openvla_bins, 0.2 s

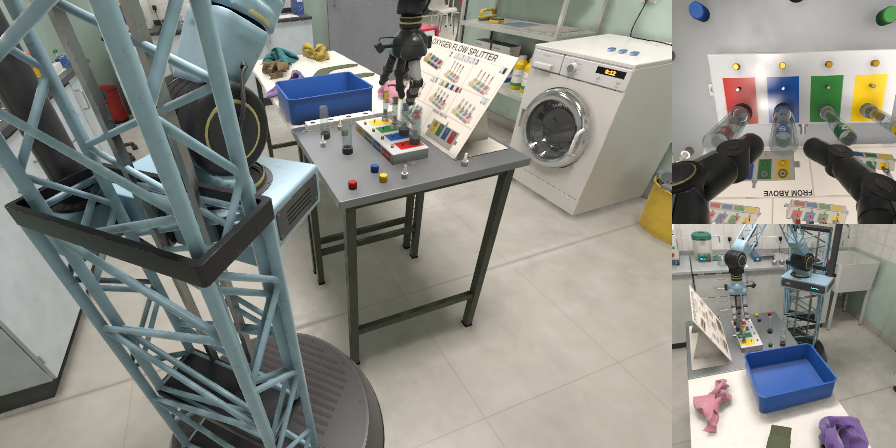R 210 -389 1051, 5 80 60, -25 -57 79, 38, tips 0 -32 176, 30 122 159, 0 29 178, -30 123 159. Base. Camera 1290, -5 -80 -60

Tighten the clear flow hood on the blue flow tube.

128 128 128 124 71 85 63 128 128 128 128 128 128 128 128 128 128 128 128 128 128 128
